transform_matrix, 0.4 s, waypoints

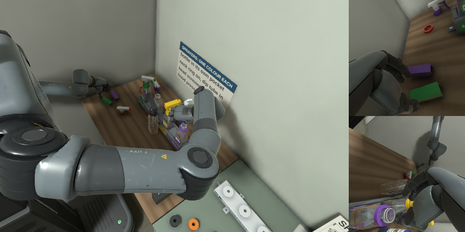R 570 -68 212, 27 31 -91, -70 71 4, 36, tips 17 20 124, 26 73 125, 6 73 125, -15 73 121. L 379 421 68, 0 0 -100, -85 -53 0, 46, tips 17 -15 123, 26 -78 124, 6 -78 125, -15 -79 121. Base. Camera 172 -465 907, 43 48 -77, 81 -58 9
right matrix: -0.659 -0.701 0.271 0.570 -0.629 0.712 0.312 -0.068 -0.412 0.035 -0.911 0.212; gripper: 0.036; thumb: 0.017 0.020 0.124; index: 0.026 0.073 0.125; middle: 0.006 0.073 0.125; ring: -0.015 0.073 0.121
left matrix: 0.526 -0.851 0.002 0.379 -0.851 -0.526 0.004 0.421 -0.002 -0.004 -1.000 0.068; gripper: 0.046; thumb: 0.017 -0.015 0.123; index: 0.026 -0.078 0.124; middle: 0.006 -0.078 0.125; ring: -0.015 -0.079 0.121
base: 0.000 0.000 0.000

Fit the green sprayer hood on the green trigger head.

right matrix: -0.659 -0.701 0.271 0.570 -0.629 0.712 0.312 -0.068 -0.412 0.036 -0.911 0.212; index: 0.026 0.072 0.125; middle: 0.006 0.073 0.124; ring: -0.015 0.072 0.121
left matrix: 0.526 -0.851 0.003 0.378 -0.851 -0.526 0.005 0.421 -0.003 -0.006 -1.000 0.059
